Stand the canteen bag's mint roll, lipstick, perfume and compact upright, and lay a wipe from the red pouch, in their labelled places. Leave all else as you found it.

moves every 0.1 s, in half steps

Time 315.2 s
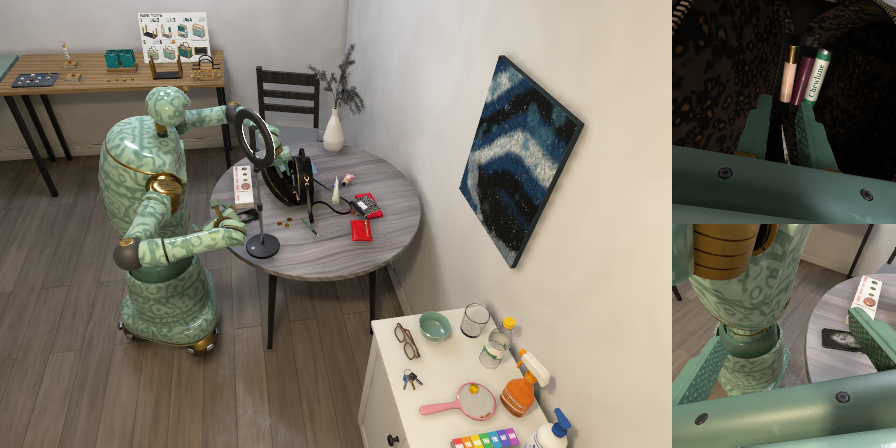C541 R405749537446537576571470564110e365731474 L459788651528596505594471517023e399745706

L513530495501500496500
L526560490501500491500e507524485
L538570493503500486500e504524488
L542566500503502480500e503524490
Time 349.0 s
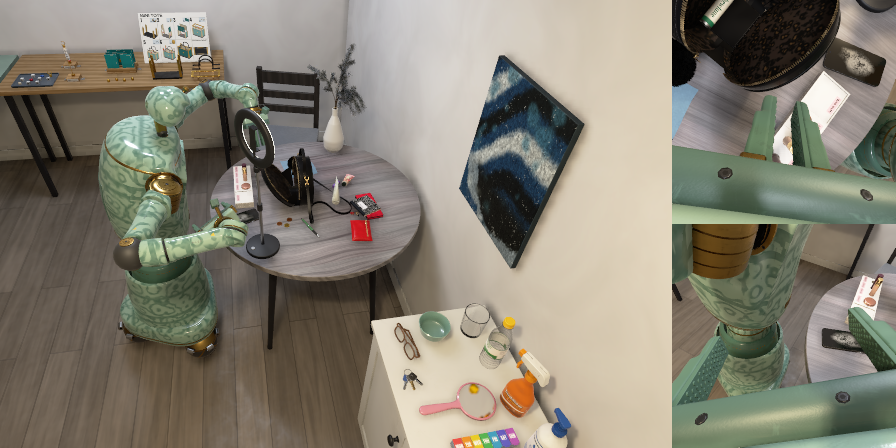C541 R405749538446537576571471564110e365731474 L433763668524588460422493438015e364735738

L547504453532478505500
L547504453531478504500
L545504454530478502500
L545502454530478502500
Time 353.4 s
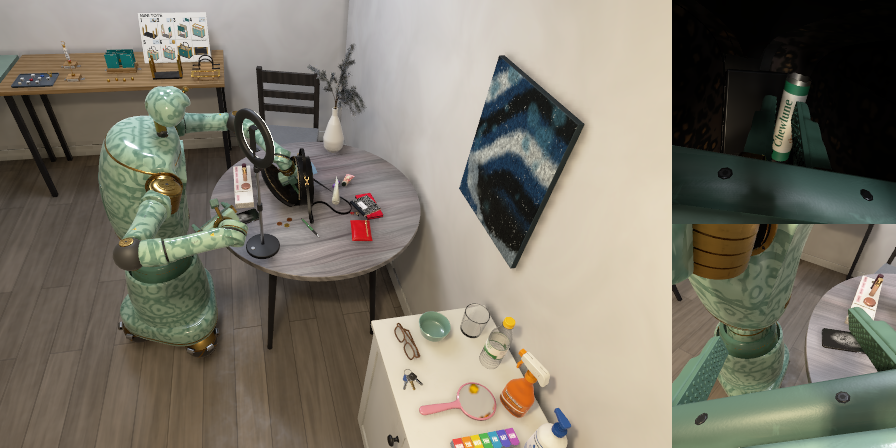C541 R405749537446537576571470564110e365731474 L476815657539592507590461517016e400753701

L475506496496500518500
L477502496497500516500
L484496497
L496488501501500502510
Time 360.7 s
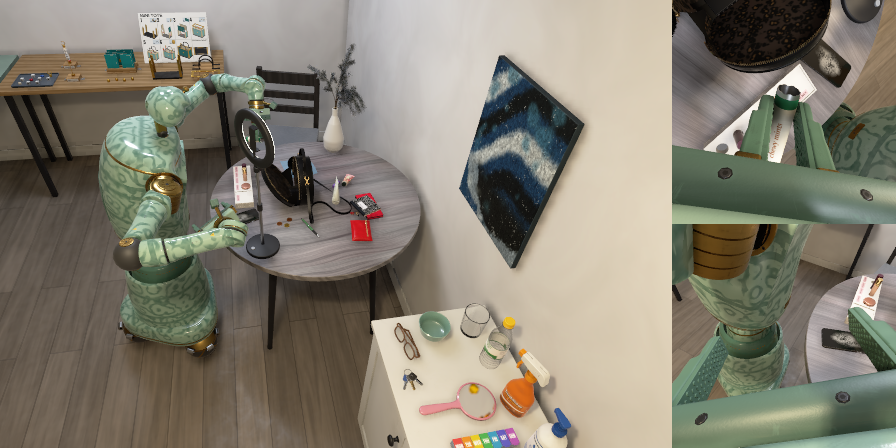C541 R405749537446537576571470564110e365731474 L430756669508589454438468428020e368726734

L457488539472522489500
L457488539472522489500
L457488539472520487500
L455490540473520484500
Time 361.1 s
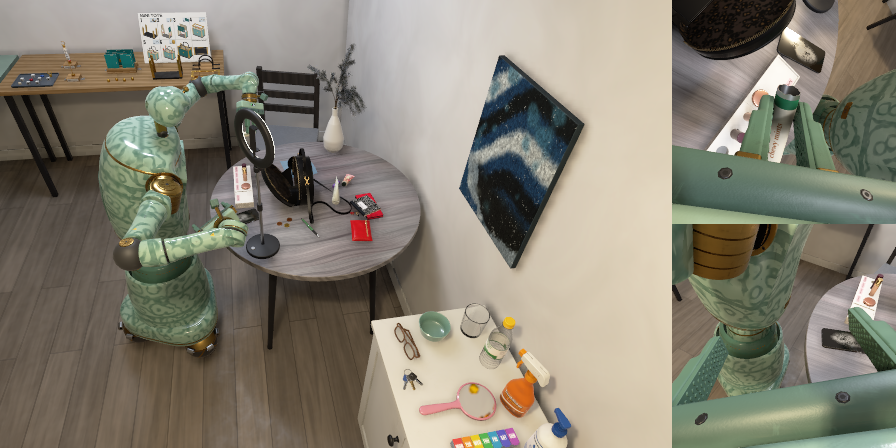C541 R405749537446537576571470564110e365731474 L421753678507576435425462446020e353733742

L456494542473520484500
L457500541473518484500
L459512538472516482500
L461522533472516481500
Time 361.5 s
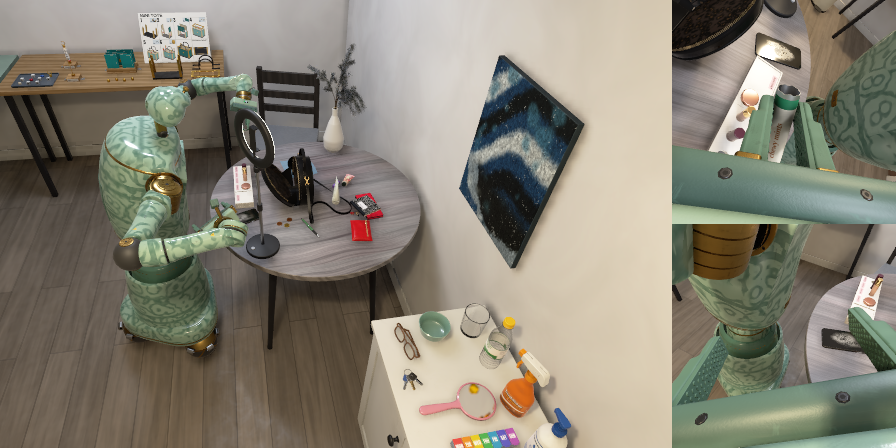C541 R405749538446537576571470564110e365731474 L410754688507558419413464468020e339739745

L469534526472516481500
L477546519472514481500
L485552512474514480500
L491554505473512478500
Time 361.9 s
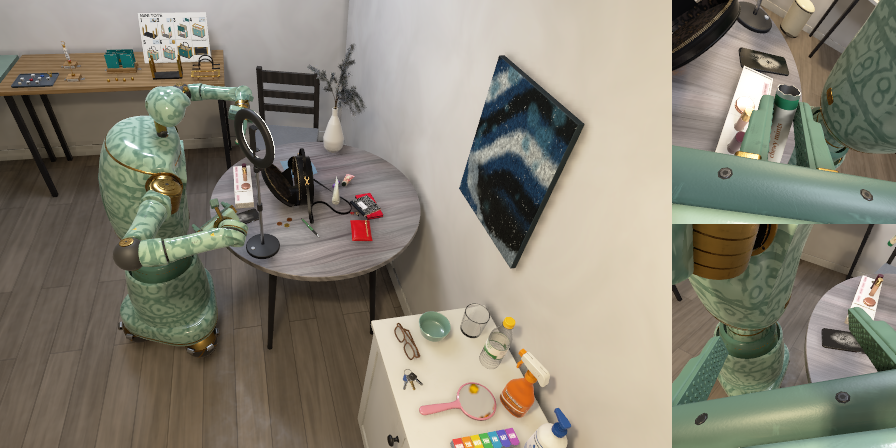C541 R405749538446537576571470564110e365731474 L406764692505538408405473484020e331744746

L496556499473512478500
L497556497473510478500
L497556497472508476500
L497556499472506476500
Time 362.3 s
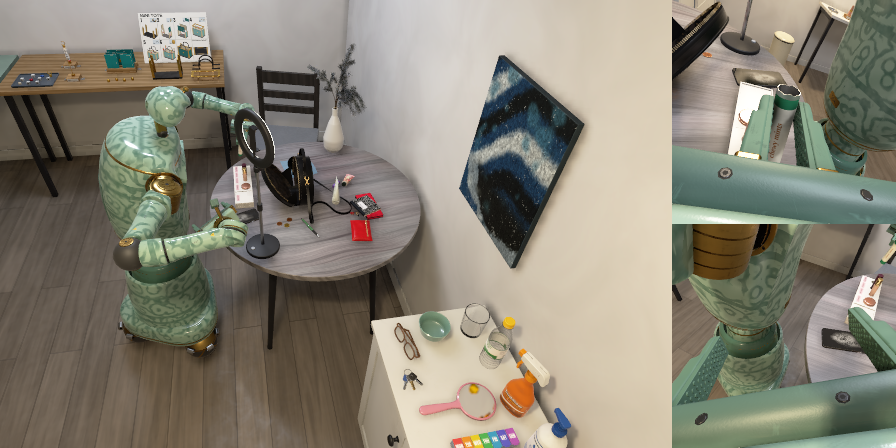C541 R405749538446537576571470564110e365731474 L406777691503516401401488495020e332751745

L499554498472506476500
L499556498475504477500e531534493
L497560499484502486500
L498556501
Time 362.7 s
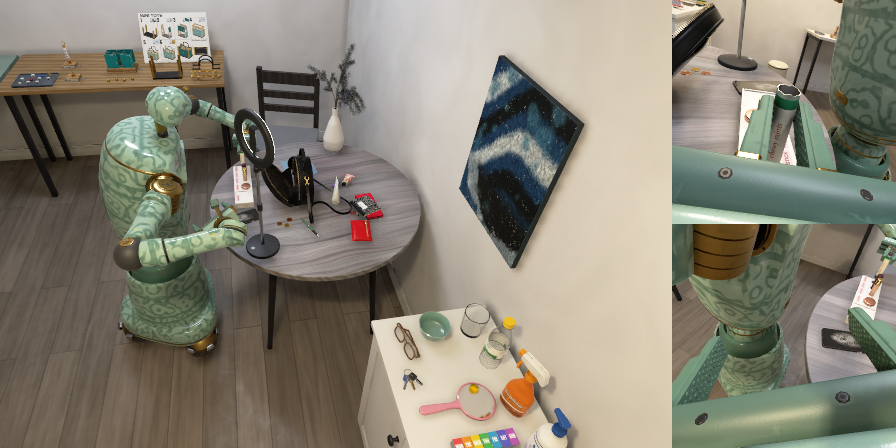C541 R405749538446537576571470564110e365731474 L406790691502500400400500498020e338758744

L497534499
L499510498
hold
hold
L501500508
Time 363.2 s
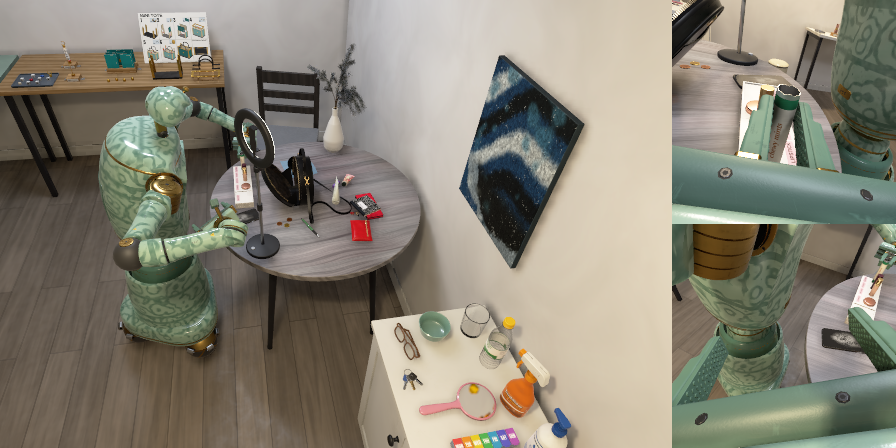C541 R405749538446537576571470564110e365731474 L406793691502501400400500498020e339760743

L501500515
L500498517
L499500515
L501506508
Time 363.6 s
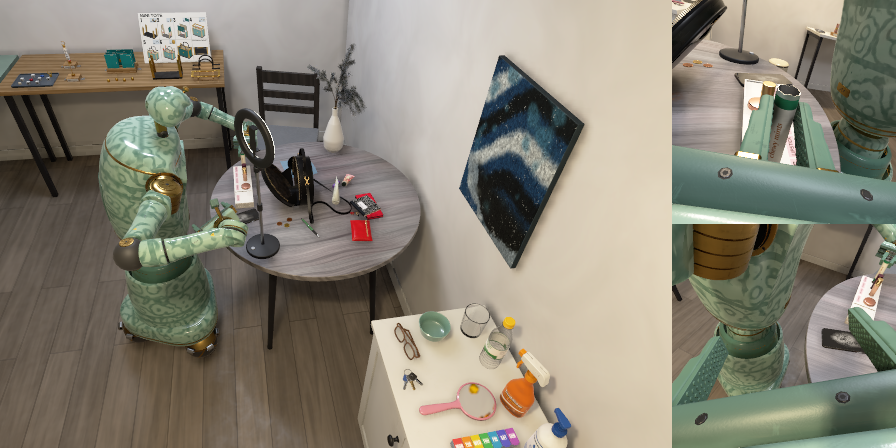C541 R405749538446537576571470564110e365731474 L406793694502501400400500498020e340760743

L501512502
L498514501
L497514499
L499522498
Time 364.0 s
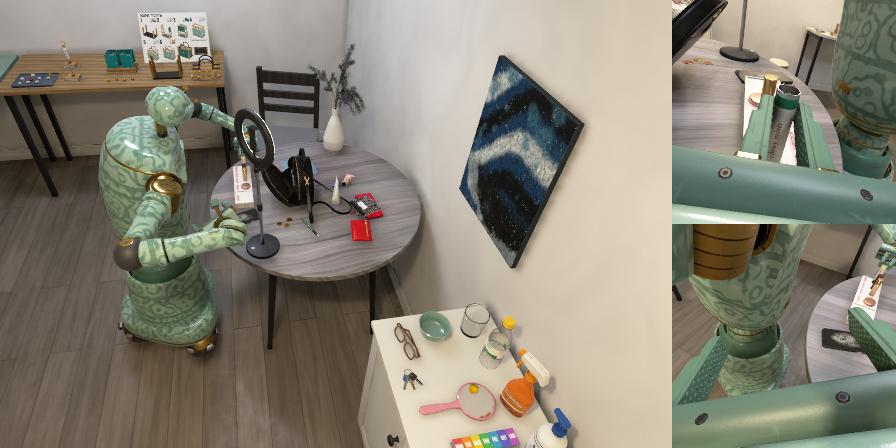C541 R405749537446537576571470564110e365731474 L406795695502500400400500498020e341762743

L500530500
L499524503
hold
hold
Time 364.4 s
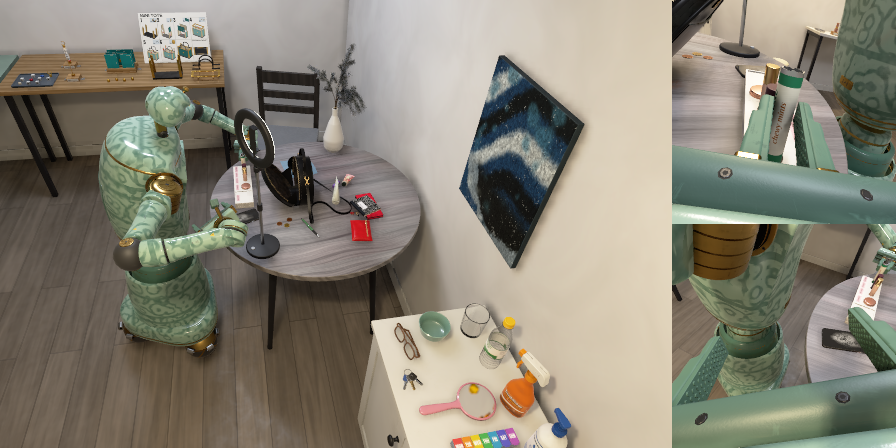C541 R405749537446537576571470564110e365731474 L406799695502500400400500498020e342763742

hold
L501500502502500499497
L500498500
L499496498
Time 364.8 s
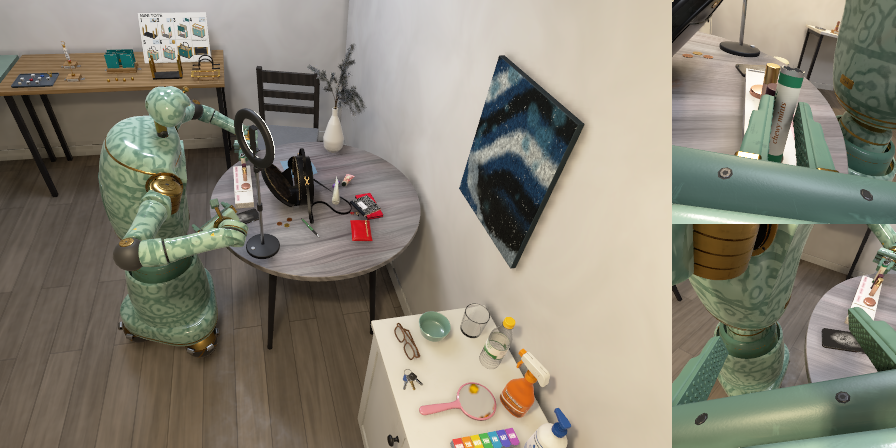C541 R405749538446537576571470564110e365731474 L406799695502501400400500498020e342763742

L499496496
hold
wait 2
L499500498
L499500496
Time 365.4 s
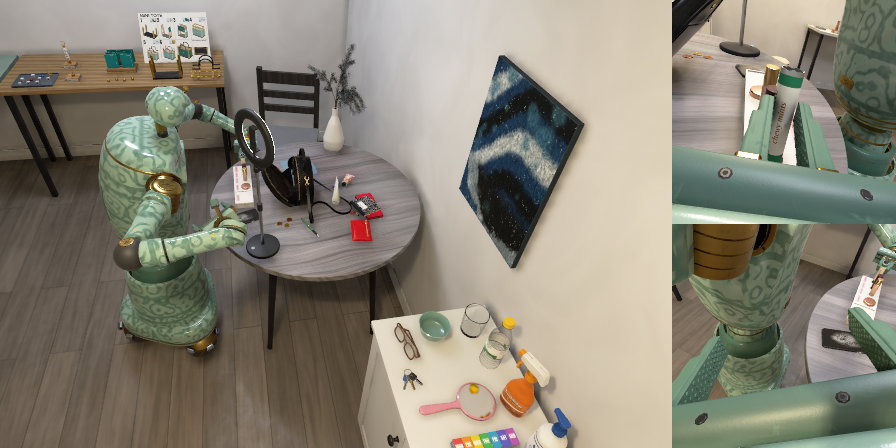C541 R405749538446537576571470564110e365731474 L406799694502501400400500498020e341763742

L499502496
L497504499
L498506501
L498506501
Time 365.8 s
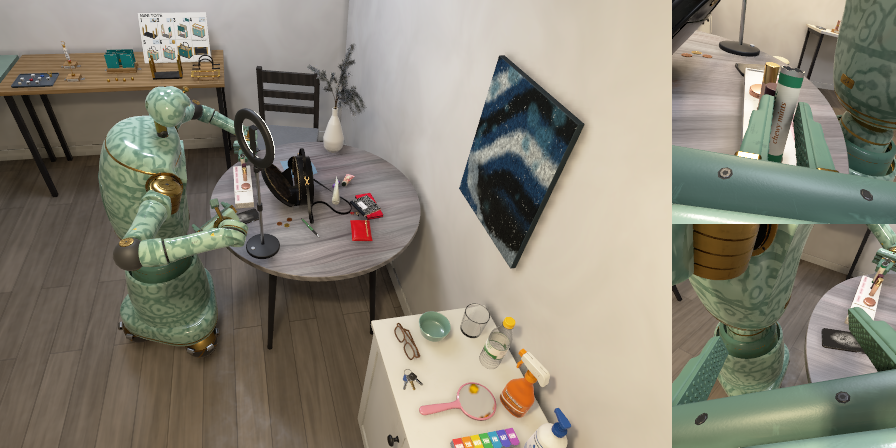C541 R405749538446537576571470564110e365731474 L406800694502501400400500498020e341763742

L500504500
hold
hold
hold
L499504503
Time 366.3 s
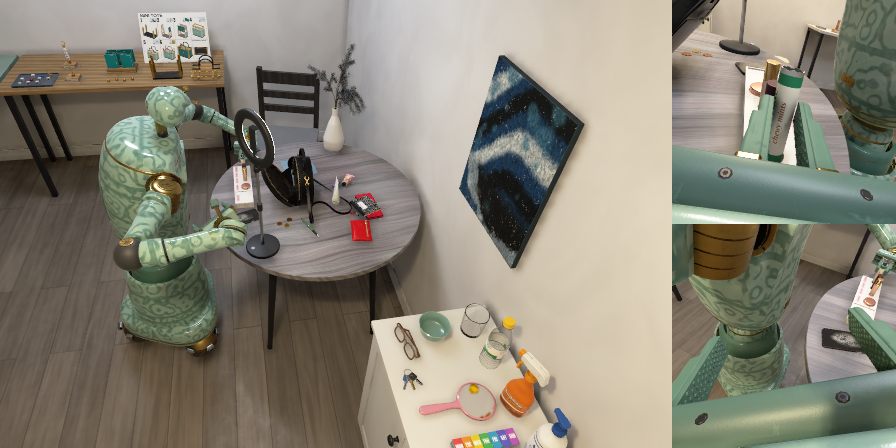C541 R405749538446537576571470564110e365731474 L406800694502501400400500498020e342764742

L498510507
L498514507
L498512507
L499506504
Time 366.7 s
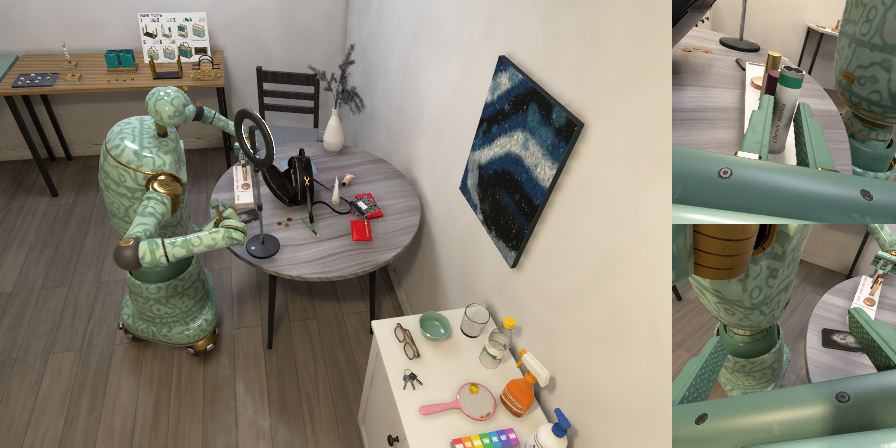C541 R405749538446537576571470564110e365731474 L406803695502501400400500498020e343765741

hold
hold
hold
L500500500500500500509
hold
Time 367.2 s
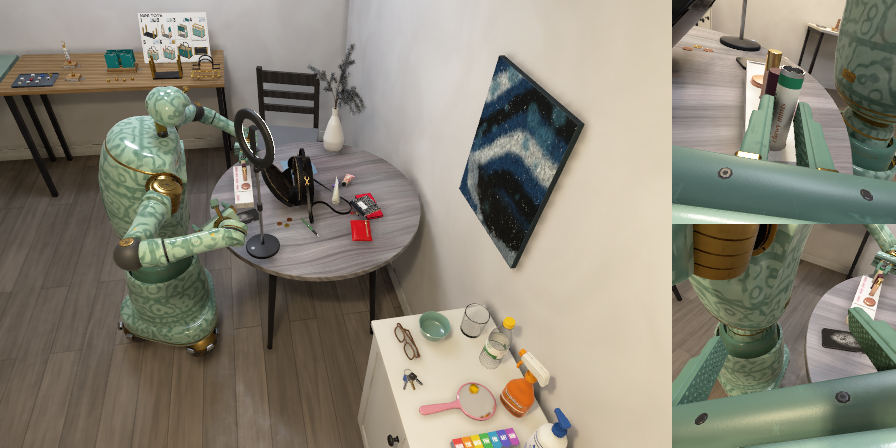C541 R405749538446537576571470564110e365731474 L406803695502501400400500498020e343765741

L498498501
hold
hold
hold
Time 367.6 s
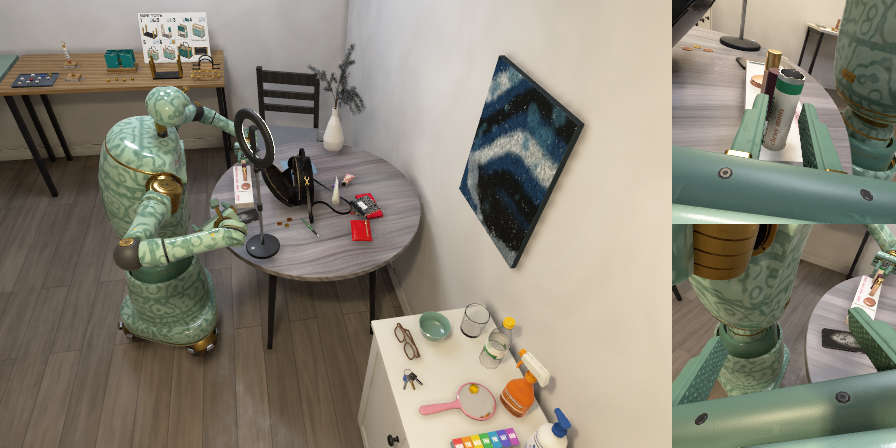C541 R405749538446537576571470564110e365731474 L406803695502501400400500498029e343765741

L498486513
L500464540
L499460543
L499478522
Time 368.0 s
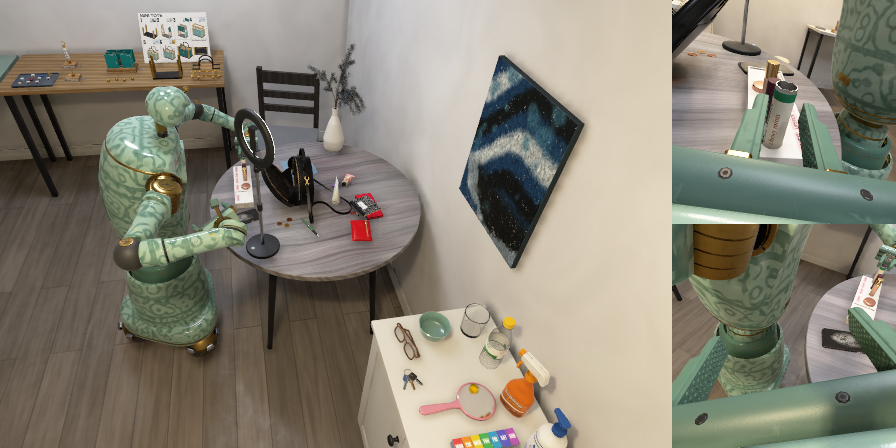C541 R405749538446537576571470564110e365731474 L406798701502501400400500498029e342763742

L499494504
hold
hold
L503462490513494502497
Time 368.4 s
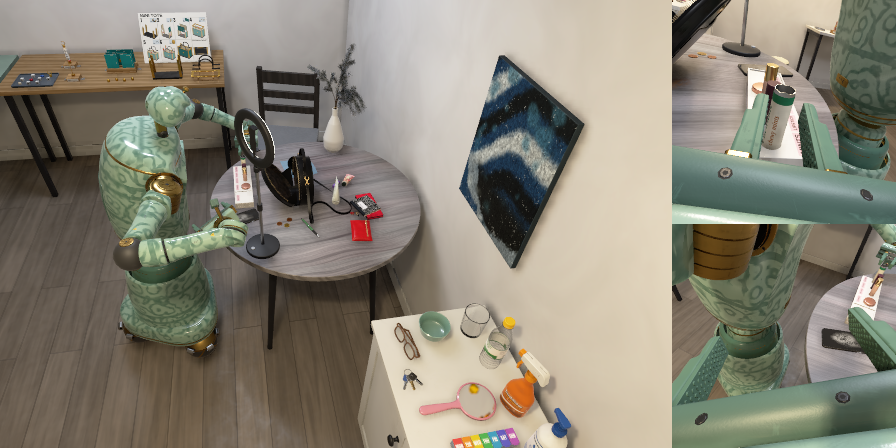C541 R405749538446537576571470564110e365731474 L406796702502502400400500498029e342762742

L510430475525490506500
L523442445530488506497
L536476419530486506497e483468506
L542496406530484506497e503478503
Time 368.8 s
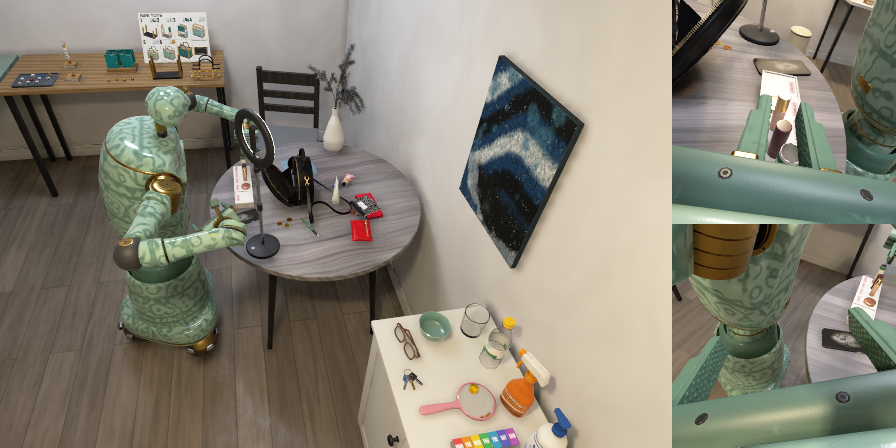C541 R405749538446537576571470564110e365731474 L412787688511525404401497488021e335754745

L542504404532484505497
L540506405531486504497
L542506404529484504497
L542506404530484506497
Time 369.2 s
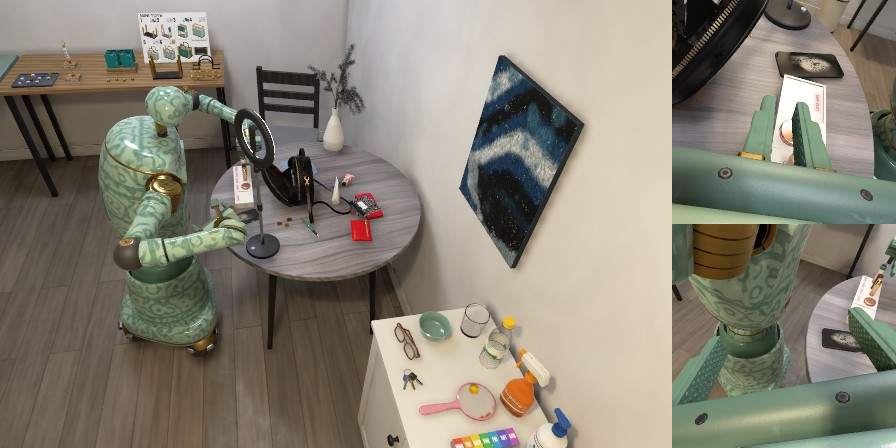C541 R405749538446537576571470564110e365731474 L421788667519546413403496476015e342752744

L542506404531484504497
L542504404530482502497e590466478
L541500413527484503497e594454472
L541484449518490502497
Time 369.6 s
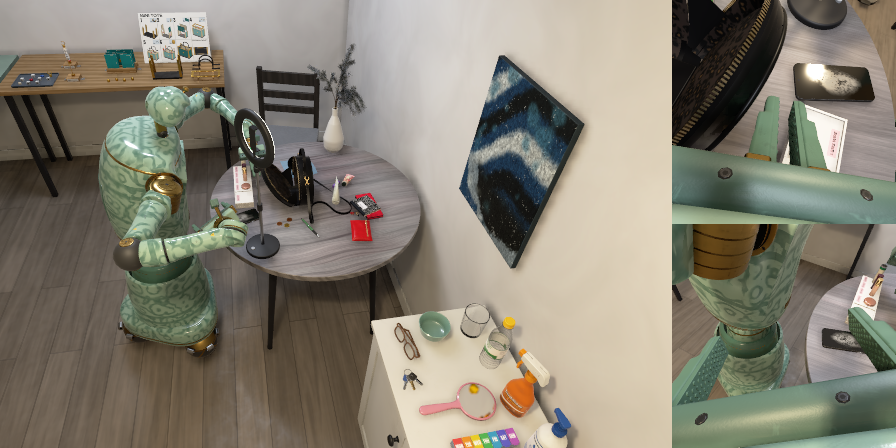C541 R405749537446537576571470564110e365731474 L429788648526563427406500466008e361746740

L545470488
L548466508
L548468510
L550470509
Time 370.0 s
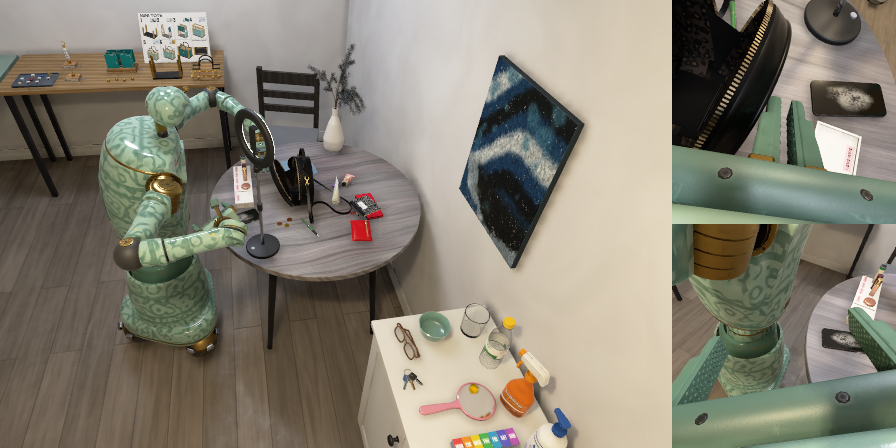C541 R405749538446537576571470564110e365731474 L438782649527564428406500465008e368742736

L550474509
L544480510
L539484507
L530488506
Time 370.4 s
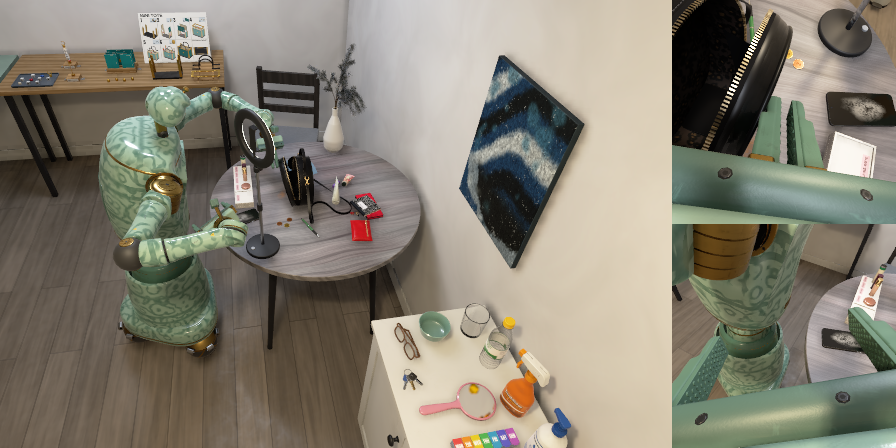C541 R405749538446537576571470564110e365731474 L448778651527564428406500465008e374741732

L518490504
L491472499
L470456494
L475466494
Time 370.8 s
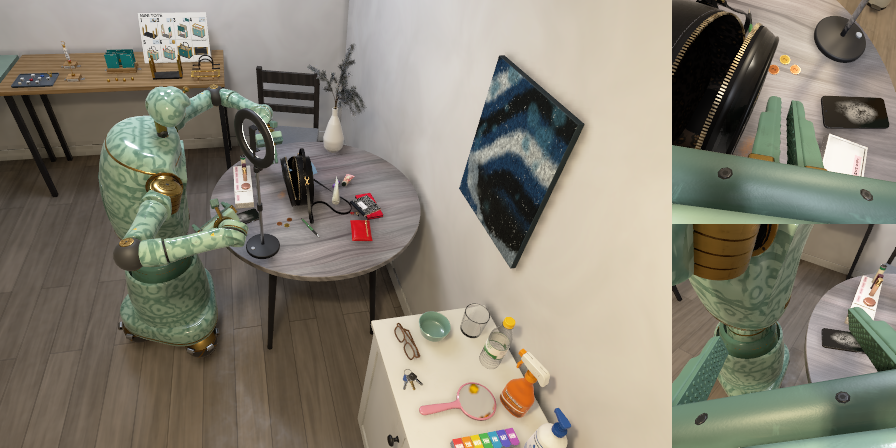C541 R405749537446537576571470564110e365731474 L447771651527564428406501465008e373739733

hold
hold
hold
L490460525495490493500
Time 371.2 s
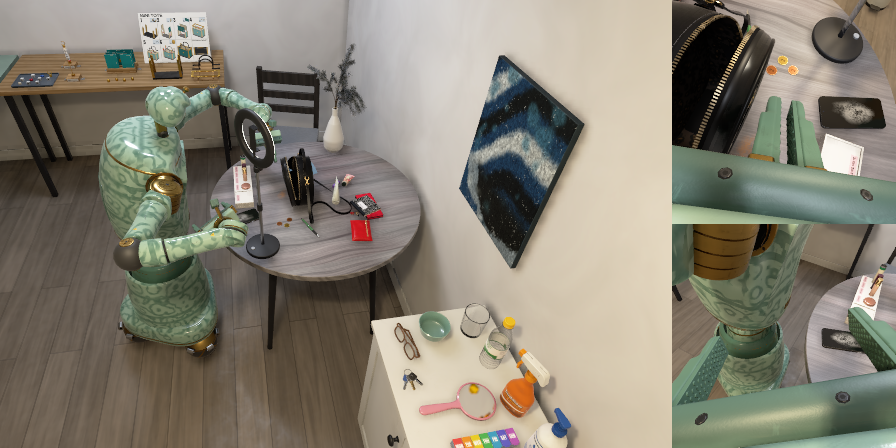C541 R405749538446537576571470564110e365731474 L447771650527564428406500465008e373738733

L482420551491478486500
L479406561490476484500e422472537
L481408558490476484500
L482408556490476484500
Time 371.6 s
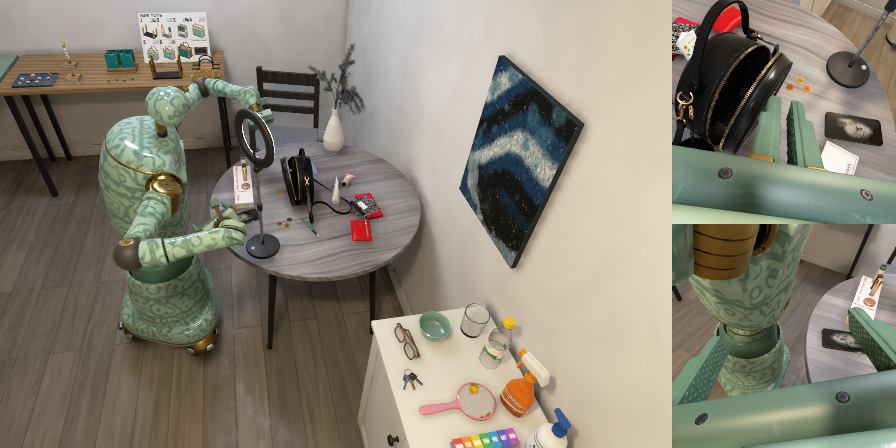C541 R405749537446537576571470564110e365731474 L442750664549554431416508447008e357733741

L481408558488476485500
L481408560488478485500
L484408561490476484500
L488408562490476484500
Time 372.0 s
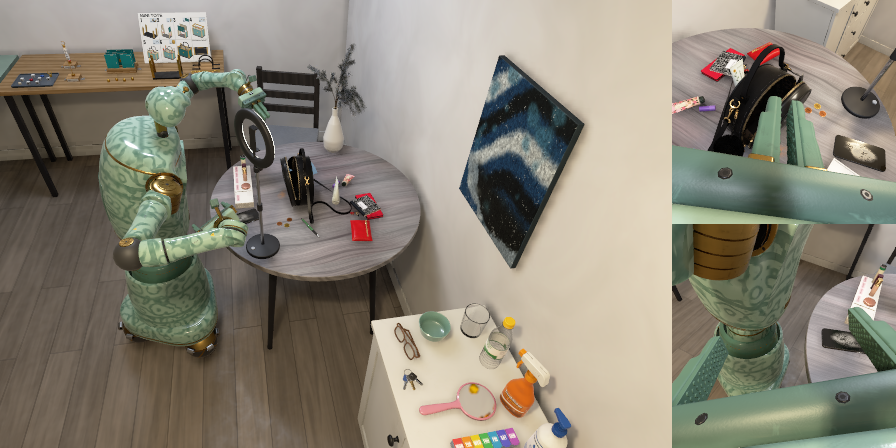C541 R405749538446537576571470564110e365731474 L439729677566542438428512432008e343731744

L490408565490476484500
L493410569488474485500
L497412567488474483500
L500412570489474483500e471488498
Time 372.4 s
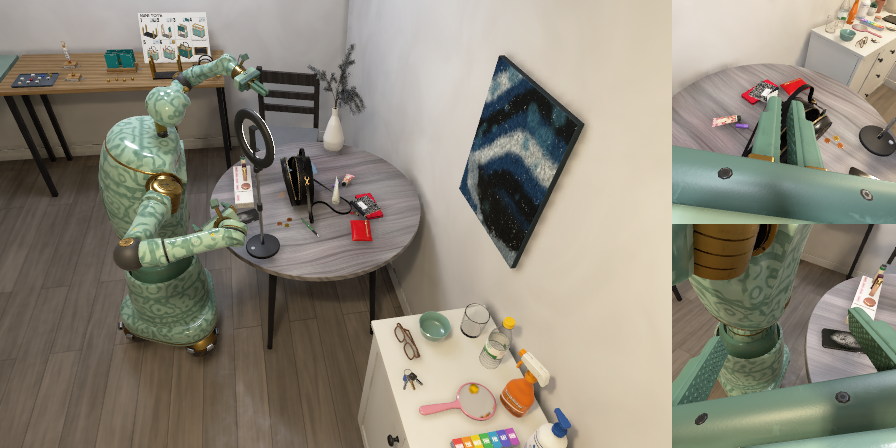C541 R405749538446537576571470564110e365731474 L438712690580530447442513420008e335730745

L503412573489472483500
L506412575489472483500
L509414578489472483500
L510414579487470481500
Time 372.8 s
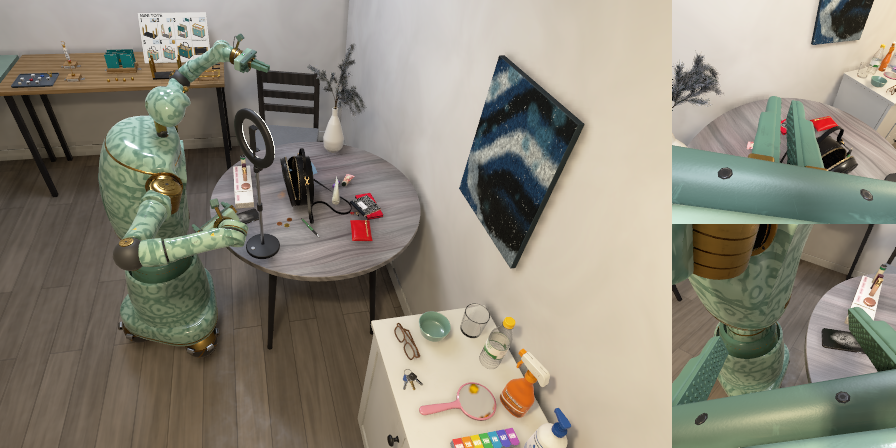C541 R405749538446537576571470564110e365731474 L439690709593513466464511407008e332728745

L510414579487470481500
L510414579489470481500
L512416579489470481500
L512416579489470481500
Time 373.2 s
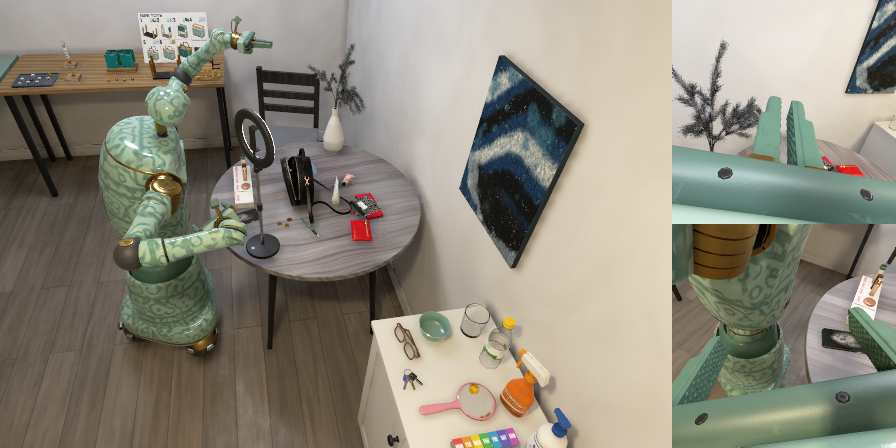C541 R405749538446537576571470564110e365731474 L442672727599497486486506401008e335724744

L510414579489470481500e520468491
L508414580489470481500
L506420576489472483500
L506452547492482490500
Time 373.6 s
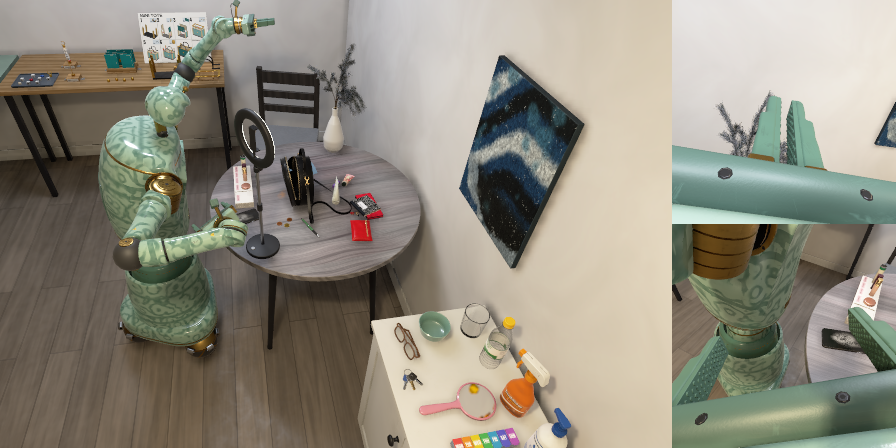C541 R405749538446537576571470564110e365731474 L444654743599485507506497400008e340718741

L503484514
hold
hold
hold
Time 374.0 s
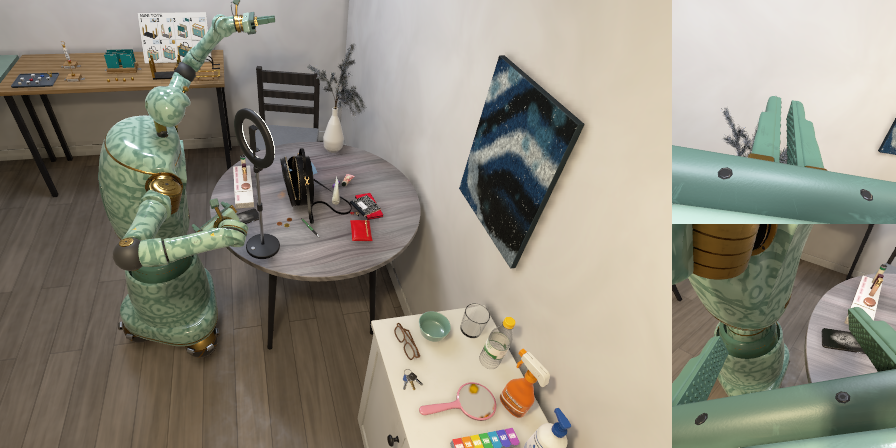C541 R405749538446537576571470564110e365731474 L444654743598484508508497400008e341717741

L500500500 B499498501
B498495502
B497492504
B496489505
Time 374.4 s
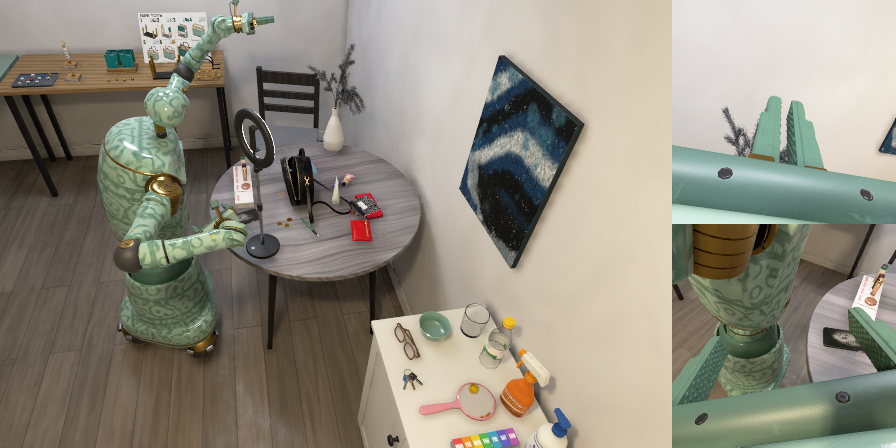C541 R405749536446537576570470565110e366731472 L443654742598484509508497400008e340717739

B495485506
B494482508
B492479510
B491476511
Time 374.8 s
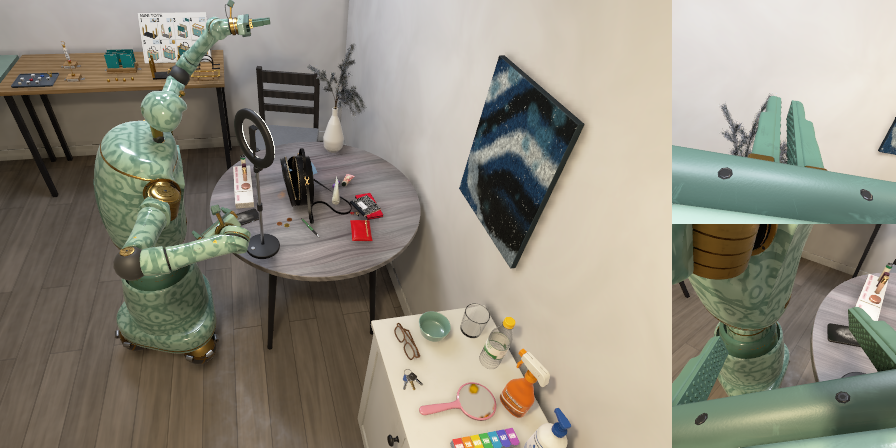C541 R407749529444537574568470567110e369731465 L438654736598484512511497401008e336717731

B490473512
B490470513
B489467515
B488464516
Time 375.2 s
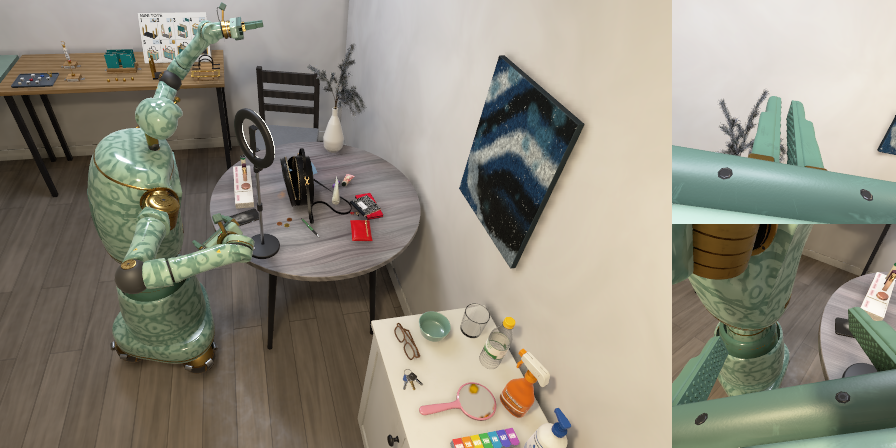C541 R409749518441537571565470570110e374731454 L432654727597484516516497401008e330717718

B486462517
B485460518
B485458519
B485456520
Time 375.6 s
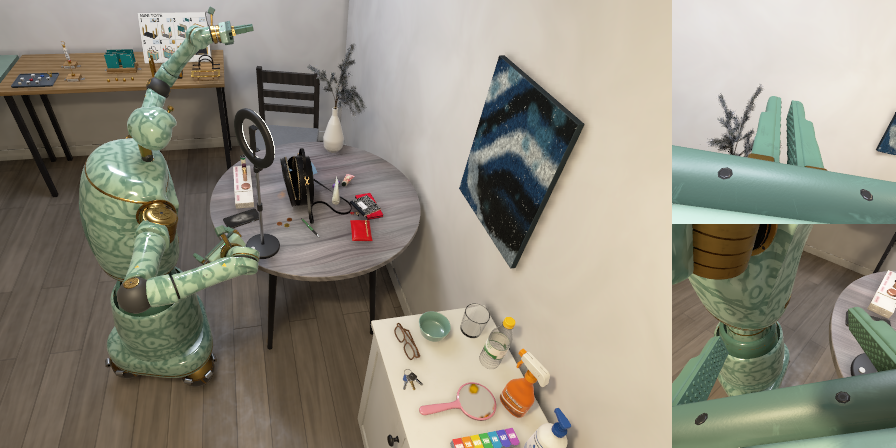C541 R412749506437537568562470573110e381731438 L425654715597484521520497402008e323717700

B484454521
B484452522
B483450522
B482449523
